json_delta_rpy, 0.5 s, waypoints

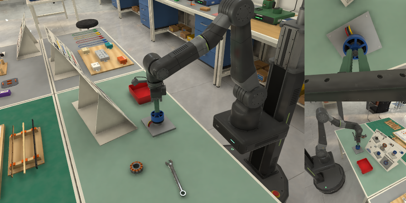R 519 -78 97, 0 0 -100, -33 -94 0, 12. Camera 835 759 749, -28 -78 -56, -92 38 -7

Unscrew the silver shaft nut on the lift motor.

{"arm": {"position": {"x": -0.4, "y": -0.5, "z": -0.6}, "rotation": {"roll": -0.2, "pitch": 0.1, "yaw": 2.8}, "grip": 0.20}}
